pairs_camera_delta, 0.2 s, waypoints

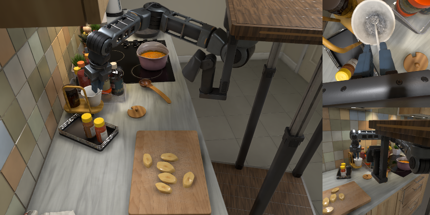R -267 -82 996, -23 63 74, 66 -45 60, 17. Camera 1604, 0 -79 -62

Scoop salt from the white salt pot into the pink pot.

position x=+0 y=+7 z=+3 rotation rx=+2.0 ry=-1.0 rz=+0.4
